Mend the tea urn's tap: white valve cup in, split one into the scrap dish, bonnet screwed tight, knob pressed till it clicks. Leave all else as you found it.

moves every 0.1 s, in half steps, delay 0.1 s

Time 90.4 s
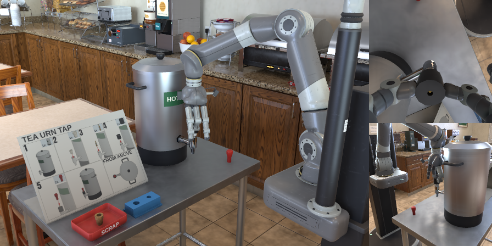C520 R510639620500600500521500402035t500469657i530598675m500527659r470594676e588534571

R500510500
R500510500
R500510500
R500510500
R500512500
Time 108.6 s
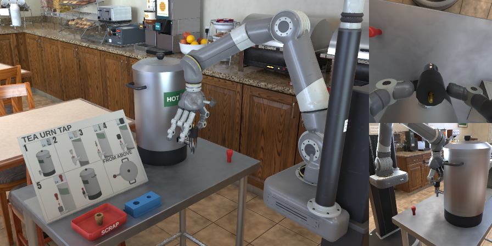C520 R510643620500600500453500412047t500464658i530613666m500534660r470615665e585534570

R500500500500402500500t500504500m500495500
R500500500500402500500
R500500500500428500500t500504500m500495500
R500500500500470500500m500498499
R500500500500520500500t500505498i500499500m500493497r500497502
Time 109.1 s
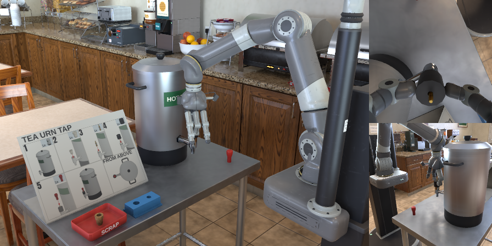C520 R510643620500600501522501402039t500468658i530623659m500530660r470624657e587535572

R500500500500568500500t500508497i500495504m500488495r500493506
R500500500500594500500i500492506r500493506
R500500500500600500500t500508498i500493505m500488496r500492506
R500500500500600500500t500507498i500496503m500490496r500492506
R500500500500598500500i500499501m500490497r500492506
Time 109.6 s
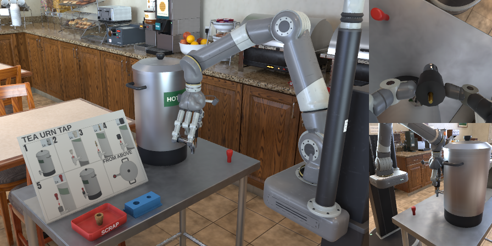C520 R510644620501600500444500417036t500469657i530608670m500529659r470614666e585534570

R500500500500598500500t500504499m500494498r500497502
R500500500500600500500t500501500m500499500r500503498
R500500500500586500500t500499500m500501500r500505496
R500500500500548500500t500497500m500502500
R500500500500502500500t500496500m500503500
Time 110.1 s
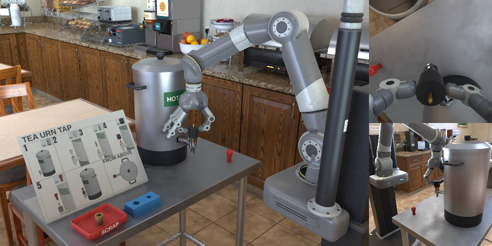C520 R510644620501600500402500481040t500468658i530609670m500531660r470615665e583534567

R500500500500450500500t500496500
R500500500500414500500
R500500502500402500500i500508494m500502500r500505496
R500500502500400500500r500507495
R500500500500400500500t500499500i500507494r500507494
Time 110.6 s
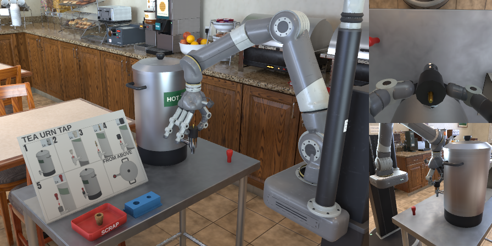C520 R510644620500600500440500420047t500464658i530614666m500534660r470619662e585534570

R502500500500402500500t500502500i500511491m500497500r500506495
R500500500500402500500t500504500m500495500r500503497
R500500500500404500500
R500500500500436500500t500505500m500496500
Ri500500499m500497499r500499501
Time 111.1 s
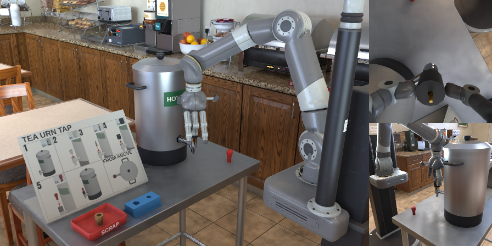C520 R510643620500600501520501402040t500467658i530624658m500530660r470624657e587535572

R500500500500530500500t500505498i500497503m500492497r500495505
R500500500500576498500t500507497i500493506m500488495r500493506
R500500500500596500500i500492506r500493506
R500500500500600500500t500507498i500491507r500492506
R500500500500600500500i500492506m500490496r500492506
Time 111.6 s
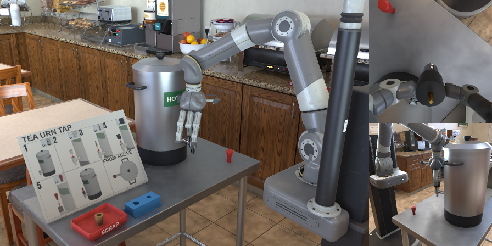C520 R510644620501600500457500410037t500469657i530614666m500529660r470617664e585534571

R500500500500598500500i500492505r500492506
R500500500500598500500t500503499i500498501m500495498r500499501
R500500500500598500500t500499500i500504497m500499500r500505496
R500500500500580500500t500498500m500501500
R500500500500540500500t500497500m500502500r500504497
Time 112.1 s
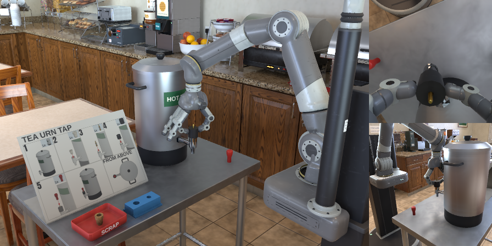C520 R510644620501600500403500477039t500468658i530612667m500530660r470615665e583534568

R500500502500490500500t500496500m500504500
R500500500500440500500
R500500500500410500500i500503498r500501499
R500500500500402500500i500507495r500504496
R500500500500402500500t500499500i500508493r500506495
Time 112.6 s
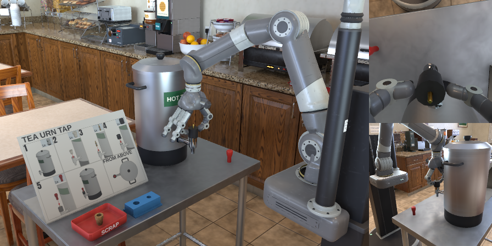C520 R510644620501600500428500430046t500464657i530617664m500534660r470617663e584534569

R500500500500400500500r500506495
R502500500500400500500t500504500i500506494m500495500r500505496
R500500500500402500500
R500500500500410500500m500495500
R500500500500444500500m500499500
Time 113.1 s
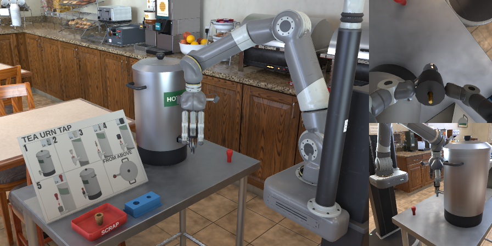C520 R510644620500600501514501401040t500467658i530619662m500530660r470625657e587535572

R500500500500488500500t500505499i500504497m500494498r500498502
R500500500500540500500t500508498i500499500m500489496r500494505
R500500500500582500500t500508497i500495504m500488495r500492507
R500500500500598500500t500508497i500492506m500488495r500492506
R500500500500600500500t500507498i500492506m500489496r500492506
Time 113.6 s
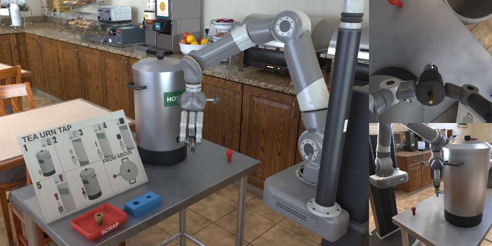C520 R510644620501600500471500404037t500469657i530616665m500529660r470618663e586535571

R500500500500600500500t500506498i500492505m500490496r500492506
R500500500500598500500i500493504m500491497r500493505
R500500500500598500500t500503499i500499500m500496499r500499501
R500500500500600500500t500499500i500505497m500500501r500504497
R500500500500572500500t500498500m500501500
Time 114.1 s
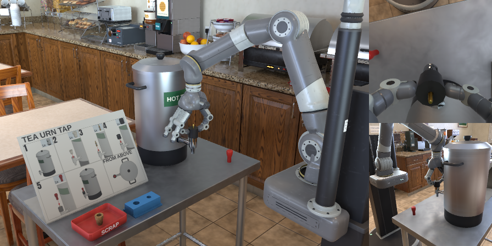C520 R510644620501600500405500468038t500469658i530609669m500530660r470611668e583534568

R500500500500530500500t500497500m500502500
R500500500500506500500t500496500m500504499
R500500500
Ri500502498r500502498
Ri500507495m500501500r500506495
